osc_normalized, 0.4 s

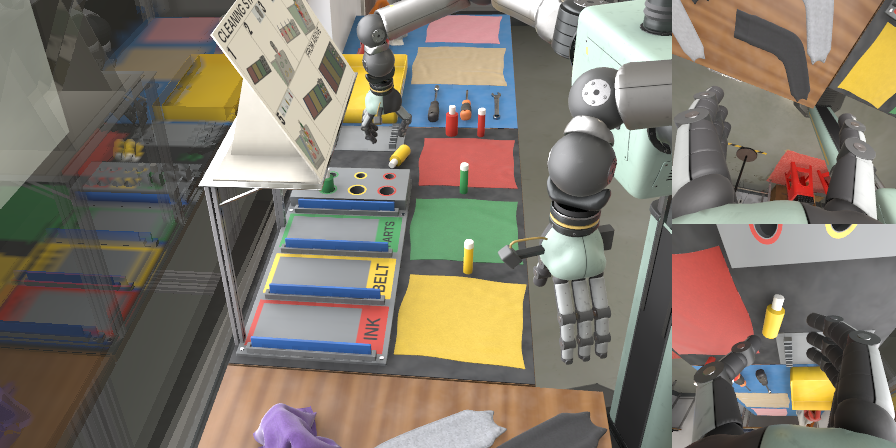R 400 -608 114, -12 -22 -97, 95 -31 -4, 53, tips 0 -36 145, 23 34 147, 0 34 147, -23 35 146. L 380 411 376, 0 0 -100, 0 -100 0, 126, tips 0 76 145, 23 -74 147, 0 -74 147, -23 -74 147. Base. Camera 765 1136 1097, -10 -81 -58, -98 17 -7

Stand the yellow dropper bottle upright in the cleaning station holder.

[-0.103, -0.044, -0.073, -0.153, 0.021, -0.384, 0.17, 0.000, 0.000, 0.000, 0.000, 0.000, 0.000, 0.000, 0.000, 0.000, 0.000, 0.000, 0.000, 0.000, 0.000, 0.000, 0.000, 0.000, 0.000, -1.00, 0.000, 0.000, 0.000, 0.000, 0.000, 0.000, 0.000, 0.000, 0.000, 0.000, 0.000, 0.000, 0.000, 0.000, 0.000]
